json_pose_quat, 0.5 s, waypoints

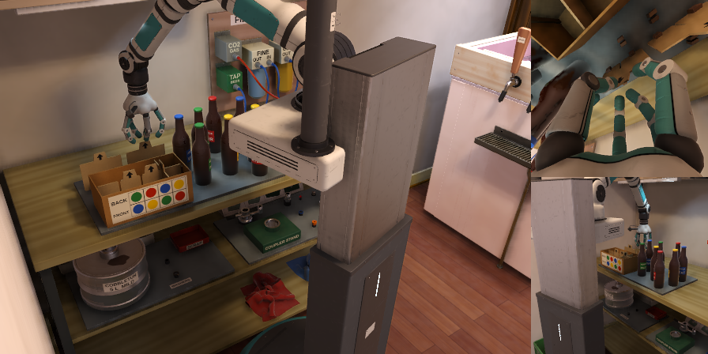R 687 108 162, 0 0 -100, 96 -26 0, 21, tips 0 -18 147, 41 -13 147, 11 15 147, -11 15 147, -41 -13 147. Base. Camera -579 899 888, 57 -63 -52, -73 -68 1
{"arm": {"position": [0.687, 0.108, 0.162], "rotation": [0.000, 0.795, 0.607, -0.001], "gripper": 0.021, "thumb": [0.000, -0.018, 0.147], "index": [0.041, -0.013, 0.147], "middle": [0.011, 0.015, 0.147], "ring": [-0.011, 0.015, 0.147], "little": [-0.041, -0.013, 0.147]}, "base": [0.000, 0.000, 0.000]}

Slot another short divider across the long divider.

{"arm": {"position": [0.687, 0.109, 0.133], "rotation": [0.001, 0.794, 0.608, 0.000], "gripper": 0.020}}
